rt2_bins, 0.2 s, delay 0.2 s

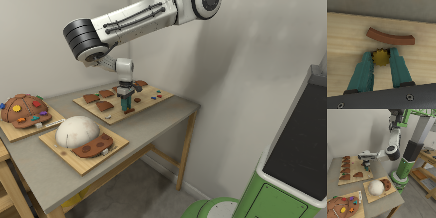R 650 47 878, 0 0 -100, -31 95 0, 29. Base. Camera 16 553 1304, 53 -71 -47, -77 -63 8

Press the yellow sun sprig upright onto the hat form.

0 133 131 138 128 128 131 255 128 128 128
